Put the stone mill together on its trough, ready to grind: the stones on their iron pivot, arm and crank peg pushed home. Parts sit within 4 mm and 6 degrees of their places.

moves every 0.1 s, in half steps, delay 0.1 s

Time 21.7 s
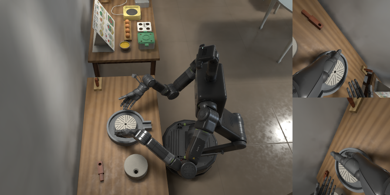C554 R477831473463521410447575539029t571546612i518619618m507563612r486574616l466578604e557861527 L475832442477520595559425530029t555396574i527357597m504347602r482355598l460377585e566831369

Rt460458504i498491503m500492478l512479462
Rt478481497m501499494
Rt491493498m501500497r500500497l501501495
R500498504t494504500i499491502 L501494498
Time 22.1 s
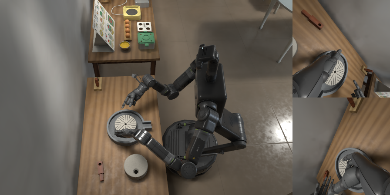C554 R477831473463521410447575539070t519489624i516605623m506544576r490540567l478539561e557861527 L475832442477520595559425530029t555396574i527357597m504347602r482355598l460377585e566831369

R488504525504500502500t498511501i500485502m500500499e487500531 L493484477
R475512548507502503500t500512501i500483502e474496572 L486472455
R459520571513502506500t500512500i500487500e464488607 L481464438
R451520583517502506500t500511500i500489500e462478619 L480460430
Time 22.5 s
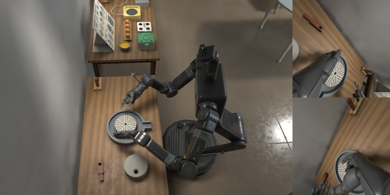C554 R473833479462523411446573542050t516501625i515588626m506544574r490540566l479539560e553860541 L473828435477520595559425530029t555396574i527357597m504347602r482355598l460377585e566829367

R447522590521504508500t500512500i500489500e464466625 L480458430
R447524590524504510500t500512500i500495500e472456622 L481462438
R449524591527506509500t500504500i500499500e481456600 L486468446
R448522593529506509500t500505500i500491499m500500499r500501499l500500499 L490474457
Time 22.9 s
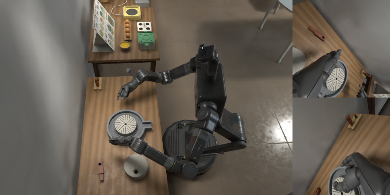C554 R462839498457535417443561555030t515515625i515577626m506544574r490540566l479539560e547852565 L468820421477520595559425530029t555396574i527357597m504347602r482355598l460377585e564825367

R447524592531506510500t500499500i500498500m500499500 L492480467
R445524591531506509500t500503500i500497500m500500501 L493484477
R447524590531506509500i500503500m500500501l501500500 L497490488
R447524590533506509500
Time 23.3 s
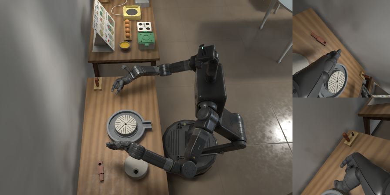C554 R450846517452550428442544569027t515517625i515574625m506543574r490541566l478540559e546848573 L466817414477520595559425530029t555396574i527357597m504347602r482355598l460377585e563824367

R447524590533506509500
R446524589531508509500
R446524589530508508500
R448526588528506507500
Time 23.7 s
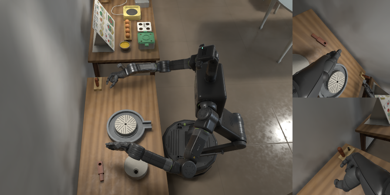C554 R438852537446562444444523579026t515518625i515576625m506543575r490541566l479540559e545844577 L466817414477520595559425530029t555396574i527357597m504347602r482355598l460377585e563824367

R449522586523504507500
R454522577522504506500
R460520569518504504500
R464518560514504503500
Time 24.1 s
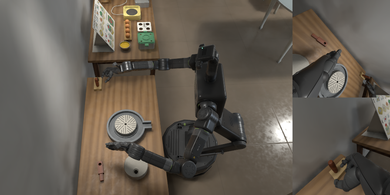C554 R427857555442569457445506584026t515518625i515576625m506543575r490541566l479540559e543840578 L466817414477520595559425530029t555396574i527357597m504347602r482355598l460377585e563824367

R468514551510504503500
R475510543505502503500
R482508538
R486506529
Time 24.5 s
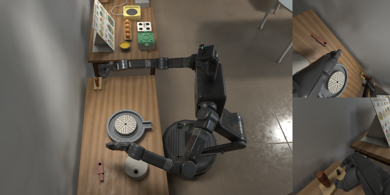C554 R420861566440571462447500585026t515518625i515576625m506543575r490541566l479540559e540836577 L466817414477520595559425530029t555396574i527357597m504347602r482355598l460377585e563824367

R495502515
R500498504
Re499494502
R502498501
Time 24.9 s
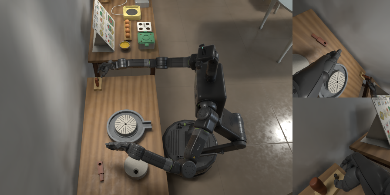C554 R419862569440570462447500585026t515518625i515576625m506543575r490541566l479540559e540835576 L466817414477520595559425530029t555396574i527357597m504347602r482355598l460377585e563824367

hold
R502502501t500503500i500498500
R494514495t500505500i500496500
R485528490t500505500i500496500
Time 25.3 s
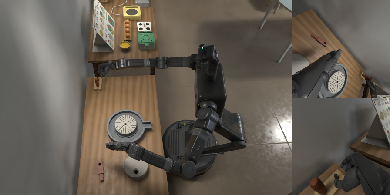C554 R418862568440570462447500585024t515520625i515575625m506543575r490541566l479540559e539834576 L466817414477520595559425530029t555396574i527357597m504347602r482355598l460377585e563824367

R483532489t500505500i500496500
R486528493t500505500i500496500
R487522494t499505500i499496500
R491516496t499505500i499496500
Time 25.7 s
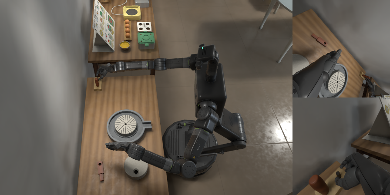C554 R415869566440570462447500585015t516526625i515570625m506543575r490541566l479540559e536832569 L466817414477520595559425530029t555396574i527357597m504347602r482355598l460377585e563824367

R496508498t500505500i500495500
Rt500505500i500495500
Rt500505500i500495500
Rt500505500i501495500
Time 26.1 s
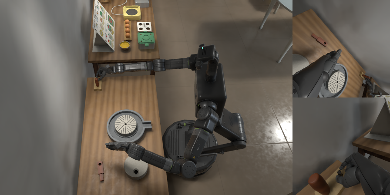C554 R413871566440570462447500585006t515532625i515564625m506543575r490541566l479540559e535831567 L466817414477520595559425530029t555396574i527357597m504347602r482355598l460377585e563824367

Rt500505500i501495500
Ri501495500
Rt500506498i500494498m500500499
Rt501513495i502488495m500500497r500500497l500500498
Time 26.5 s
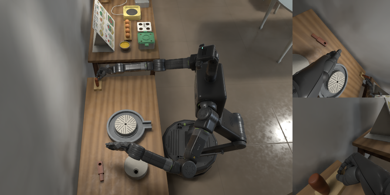C554 R413871565440570462447500585002t515535625i516561626m506543575r490541566l479540559e535831567 L466817414477520595559425530029t555396574i527357597m504347602r482355598l460377585e563824367

Rt502519492i503484493
Rt502518493m500500497r500500497l500500497
R504494500i502484494m500500497r500500497
R505474498m500500497l501501498
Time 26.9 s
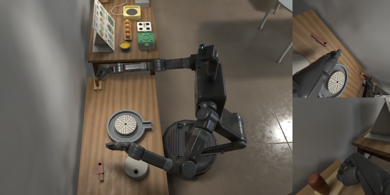C554 R413871566440570462447500585000t515537624i516560625m506544571r490541562l479540556e535831567 L466817414477520595559425530029t555396574i527357597m504347602r482355598l460377585e563824367

R509452495m500500497r500500497l501501498
R519432485500494500500
R533426469500488500500m500500497r500501497l500500498
R548430452500480500500e523514549
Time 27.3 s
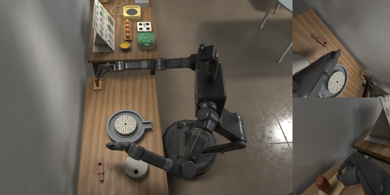C554 R416861563441570461445500583000t515537624i516560625m506544568r490541559l479541554e537833573 L466817414477520595559425530029t555396574i527357597m504347602r482355598l460377585e563824367

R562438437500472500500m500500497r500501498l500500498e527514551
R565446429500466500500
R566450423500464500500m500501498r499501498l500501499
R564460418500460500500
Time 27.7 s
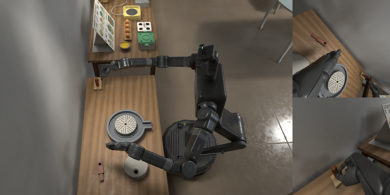C554 R428848549450571450429500571000t515537624i516560625m507544564r490542557l479541552e543836582 L466817414477520595559425530029t555396574i527357597m504347602r482355598l460377585e563824367

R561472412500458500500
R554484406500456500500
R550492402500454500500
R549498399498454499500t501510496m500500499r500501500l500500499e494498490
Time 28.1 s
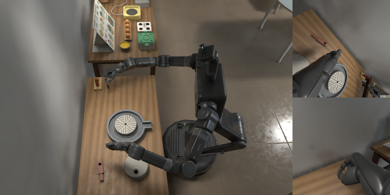C554 R441843529467571438411499546000t516543622i517553623m507545563r490542556l478542551e544838583 L466817414477520595559425530029t555396574i527357597m504347602r482355598l460377585e563824367

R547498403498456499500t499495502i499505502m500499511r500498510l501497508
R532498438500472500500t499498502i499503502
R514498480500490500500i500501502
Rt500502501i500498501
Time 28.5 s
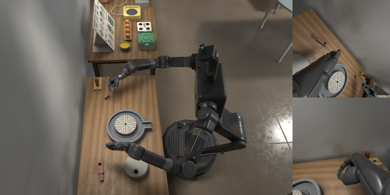C554 R449843512483571432403499523000t515540624i516557625m507544573r490540565l479538559e543837581 L466817414477520595559425530029t555396574i527357597m504347602r482355598l460377585e563824367

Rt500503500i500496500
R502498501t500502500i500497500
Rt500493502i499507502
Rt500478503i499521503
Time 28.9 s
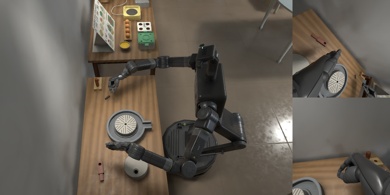C554 R449843512483571431403500523000t515541625i516555626m507544574r490540566l479538559e543838581 L466817414477520595559425530029t555396574i527357597m504347602r482355598l460377585e563824367

Rt500458501i499542499
Rt500457497i500541496
Rt500469495
Ri500511497
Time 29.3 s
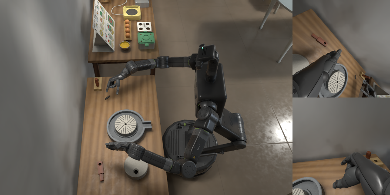C554 R449843512483571431403500523059t515498626i515600626m507544574r490540566l479538559e543838581 L466817414477520595559425530029t555396574i527357597m504347602r482355598l460377585e563824367

Ri500503499
hold
Rt500503501i500499500
R497512512502506501500t500512502i500494502 L518490504
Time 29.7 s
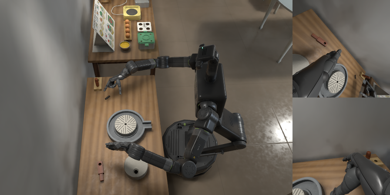C554 R449843512483571431403500523070t515489623i515605624m507544574r490540566l479538559e543838581 L466817414477520595559425530029t555396574i527357597m504347602r482355598l460377585e563824367

R489534528504514500500t501515500i500489501 L539478508
R480550546508526497500t500513497i500485498 L548472510
R472550558512538494500t500510491i500489495 L546472511
R471554555512542494500t501512484i500490488 L538478509
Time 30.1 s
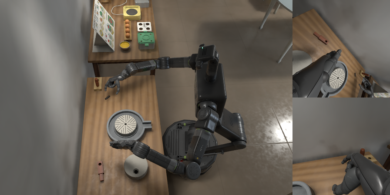C554 R444853521473575439408500540044t515507621i515588623m507544574r490540566l479538559e544840580 L474812415477520595559425530029t555396574i527357597m504347602r482355598l460377585e569820363

R477562542512542494500t501509486i501489485 L528482507
R486568529511540492500t501511491i501490488 L518488504
R491566518508534493500t501510497i502490495
R496564513507526495500t500505499i501491499e500514473
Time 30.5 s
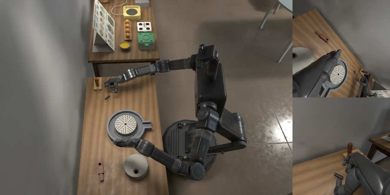C554 R440867528463581454423501564023t517521607i516574608m507544574r490540566l479538559e544845574 L478810416477520595559425530029t555396574i527357597m504347602r482355598l460377585e572818361

R497554510505518498500i501495500
R498540508503510499500i500497500
R500532504t500501500
R500518504t501503500
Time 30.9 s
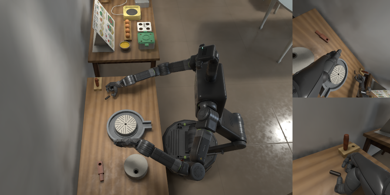C554 R439877530460582459429500570018t516523606i517568608m507544574r490540566l479538559e545847571 L478810416477520595559425530029t555396574i527357597m504347602r482355598l460377585e572818361

Rt500501499i500498499
Rt501500500i500499500
Rt500501500i500499500
R502498501t500504500i500497499m500500498r500500499l500501499
Rt500502500i500501500m499500500r500500501l500501500
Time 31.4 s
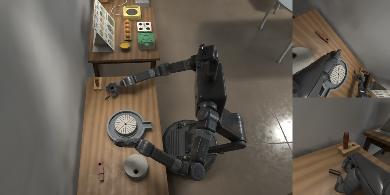C554 R439878530460582459429500570014t517526606i517566607m507544574r490540566l479539559e545847571 L478810416477520595559425530029t555396574i527357597m504347602r482355598l460377585e572818361

Rr500500501
R500498500m500500501l500500501
hold
hold
hold
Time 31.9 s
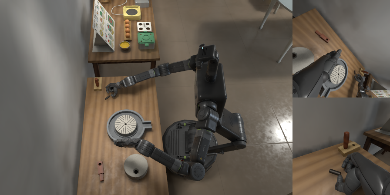C554 R439878530460582459429500570014t517527606i517568608m506544574r490540566l478539560e545847571 L478810416477520595559425530029t555396574i527357597m504347602r482355598l460377585e572818361

R498508499
R495518496
R495522493
R495518493
R497514496
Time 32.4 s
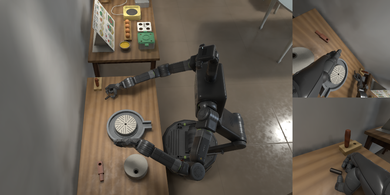C554 R437882528460582459429500570014t517527606i517568608m506544574r490540566l478539560e544848568 L478810416477520595559425530029t555396574i527357597m504347602r482355598l460377585e572818361

R499510497
hold
R500500500
hold
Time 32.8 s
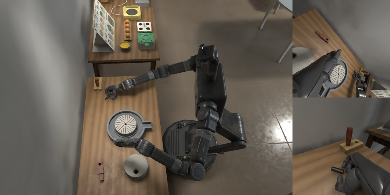C554 R437884528460582459429500570014t517527606i517568608m506544574r490540566l478539560e544848567 L478810416477520595559425530029t555396574i527357597m504347602r482355598l460377585e572818361

Rl501500500
Rr500500499
hold
R502500501
Rr501500500
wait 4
Rt500505500i500495500r499500500
hold
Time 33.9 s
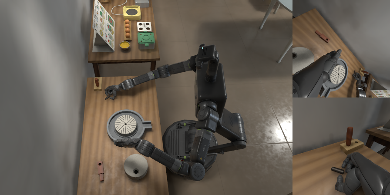C554 R437884528460582460429500570012t517528606i517566608m506544574r490540566l479539560e544848567 L478810416477520595559425530029t555396574i527357597m504347602r482355598l460377585e572818362

Ri501495500
Ri501495500
Rt500501500i500495500
Rt500502500i500495500
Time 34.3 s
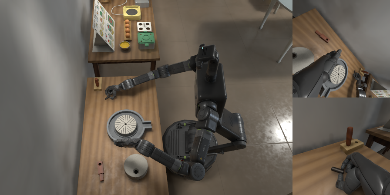C554 R437884528460582460429500570005t517532606i518560608m506544574r490540566l479539560e544848567 L478810416477520595559425530029t555396574i527357597m504347602r482355598l460377585e572818362

Rt500503500i500495500
Rt500500499i500499499
Rt501502499i501497498m500500498r500500498l500500498
Rt501503498m500500497r500500497
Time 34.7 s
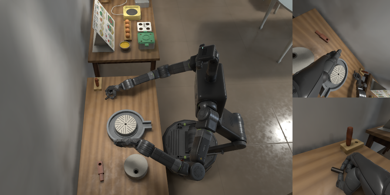C554 R437884528460582460429500570004t517532606i518558608m506544574r490540566l479539559e544848567 L478810416477520595559425530029t555396574i527357597m504347602r482355598l460377585e572818362

Rt501504498i501496498m500500497r500500497l500500497
R502500501m500500497r500500497
Rt500503499i500495498m500500497r500500497l501500498
R502500501m500500497r500500497l501501498
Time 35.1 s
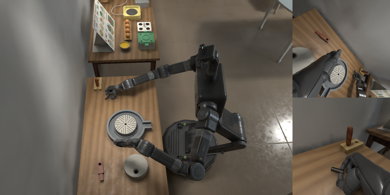C554 R437884528460582459429500570002t518534606i519558608m506544569r490540562l479539556e544848567 L478810416477520595559425530029t555396574i527357597m504347602r482355598l460377585e572818362

Rm500500497r500500497l500501498
hold
Rm500500497r500501498l500500498
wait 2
R503478499t500505498i501494497m500501499r500501499l500501499
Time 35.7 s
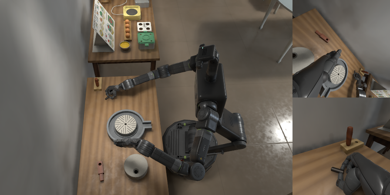C554 R437884528460582459429500570002t518534606i518558608m507544565r490541558l479540553e544848567 L478810416477520595559425530029t555396574i527357597m504347602r482355598l460377585e572818362

R504454497500498500500m500501499
R504428491506488496500t500504498m500501499r500501498l500501499
R508418484512476488500t501502499i501496498r500501499
R510420476519466485500m500499501r500501500
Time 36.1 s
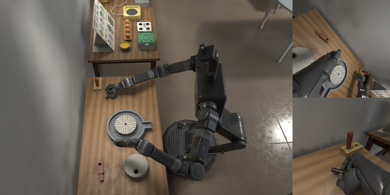C554 R437874526465584460425500566002t517534606i518557608m507545564r490542557l478541552e541843568 L478810416477520595559425530029t555396574i527357597m504347602r482355598l460377585e572818361

R511428472523462485500l500500501 L504498502
R513436469525458485500t500503498i501495498
R513442469527458486500t499502499i500497499
R515448469529458490500t500502499m500500501r500500501l501499501e472442484
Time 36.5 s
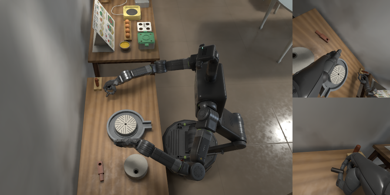C554 R440861520485593468409500542002t518534606i519557608m507544565r490543557l478542552e535832566 L478810416477520595559425530029t555396574i527357597m504347602r482355598l460377585e573818361

R515450469529458492500
R515452469529458494500i501496498m500500502r500499502
R516458468529458496500
R517462466530458499500
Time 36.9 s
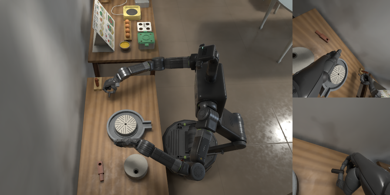C554 R443851514498599486401500512002t518534606i518558608m507544566r490542559l479541553e531822563 L478810416477520595559425530029t555396574i527357597m504347602r482355598l460377585e573818361

R520468463529458501500
R522474459530458503500
R525482457530458506500
R526488455530458508500
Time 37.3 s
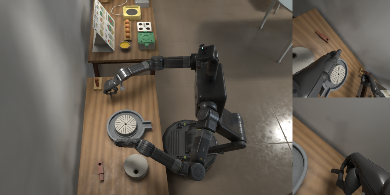C554 R447845506498600508402500481002t518534606i519558609m507544567r490542559l479541553e529816558 L478810416477520595559425530029t555396574i527357597m504347602r482355598l460377585e573818361

R526492455529458509500
R526494455527458513500
R527498458524458514500
R530500457523458516500e498496499
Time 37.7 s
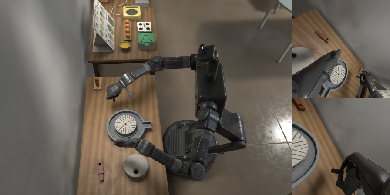C554 R452844497485595526412499452002t518534606i519558608m507544567r490542559l479541553e528816556 L478810416477520595559425530029t555396574i527357597m504347602r482355598l460377585e573818361

R530500457523460518500
R531500455522458519500
R533500454521458521500
R533500456520458523500
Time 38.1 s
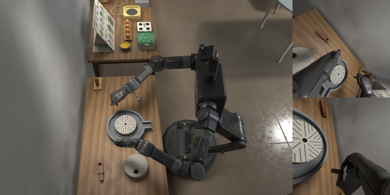C554 R457844487463587534431500427002t518534606i519557608m507544567r490542559l479541553e528816556 L478810416477520595559425530029t555396574i527357597m504347602r482355598l460377585e573818361

R533500454517458524500
R534502452515458525500
R535502450512460526500
R536502449509460527500
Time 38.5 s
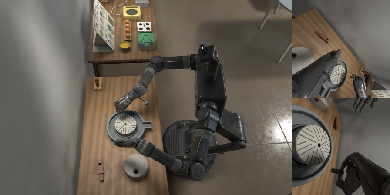C554 R462844476439573529457500410002t518534606i519557608m507544567r490542559l479541553e529818557 L478810416477520595559425530029t555396574i527357597m504347602r482355598l460377585e572818361

R537504447507462526500
R536510444505468522500
R534516448503474517500e502512483
R526528459502486510500
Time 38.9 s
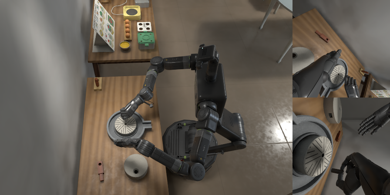C554 R469846464421560515481500402002t518534606i519557608m507544567r490542559l479541553e529821556 L478810416477520595559425530029t555396574i527357597m504347602r482355598l460377585e572818361

R518534473500496504500
R510536485
R504528495
R502516501
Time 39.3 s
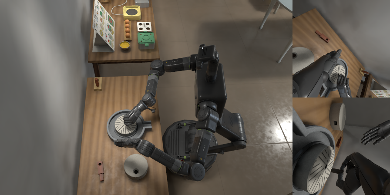C554 R471853458419557512485500401002t518534606i519557608m507544567r490542559l479541553e530826553 L478810416477520595559425530029t555396574i527357597m504347602r482355598l460377585e572818361

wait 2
R504498502
hold
R504498502498498499500
R504498502493500497500
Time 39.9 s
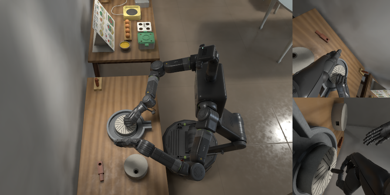C554 R472855458419557512485500401002t518534606i519557608m507544567r490542559l479541553e531826553 L478810416477520595559425530029t555396574i527357597m504347602r482355598l460377585e572818361

R504500502489500495500
R502502501490500493500
R502502501
R502504501
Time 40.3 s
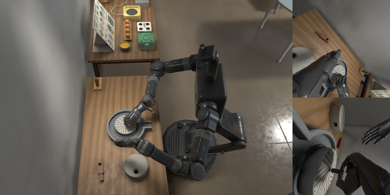C554 R472855458421561508485494401002t518534606i519557608m507544567r490542559l479541553e531828554 L478810416477520595559425530029t555396574i527357597m504347602r482355598l460377585e572818361

R504506502
R504508502
R501508503
R501510503
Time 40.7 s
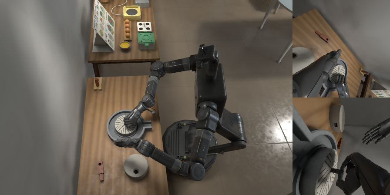C554 R472857458421561508485494401002t518534606i519557608m507544567r490542559l479541553e532829554 L478810416477520595559425530029t555396574i527357597m504347602r482355598l460377585e572818361

R502510501
R502510501
R502508501497500501500
R504508502
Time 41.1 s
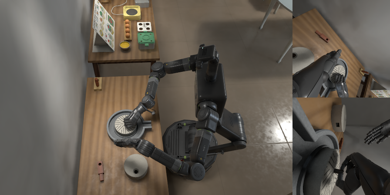C554 R472860458421561508485494401002t518534606i519557608m507544567r490542559l479541553e532831554 L478810416477520595559425530029t555396574i527357597m504347602r482355598l460377585e572818361

R503508504500500500500
R502510501
R502510501
R502510501
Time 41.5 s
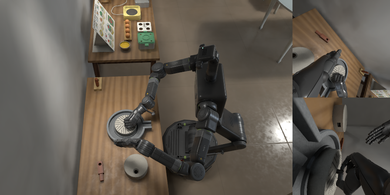C554 R472863458421561508485493401002t518534606i519557608m507544567r490542559l479541553e533833554 L478810416477520595559425530029t555396574i527357597m504347602r482355598l460377585e572818361

R501508503
R501508503i500496497
Ri501495497m500500499r499500499
Rt500503499i501494497m500500498r499501498l500501499
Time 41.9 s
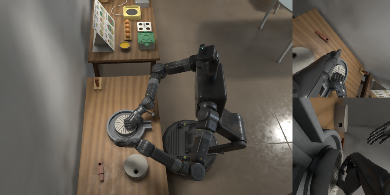C554 R472864458421561508485493401002t517534606i518558608m507544567r490542559l479541553e533833554 L478810416477520595559425530029t555396574i527357597m504347602r482355598l460377585e572818361

Ri501494496
Rt501504498m500501498l500500499
Rt501502499i501497498m500501500
R501498503t500499500i500500501m500500501r500499501l500499501
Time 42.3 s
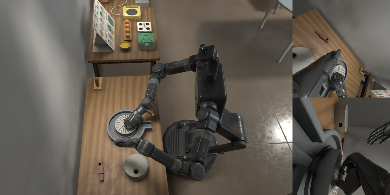C554 R472864458421561508485493401002t517534606i518558608m507545564r490542558l478541552e533833554 L478810416477520595559425530029t555396574i527357597m504347602r482355598l460377585e572818362

Ri500501500
R502496501t500498500i500502500
R501494503t500497500i499503500
R504492502t500495501i499504500
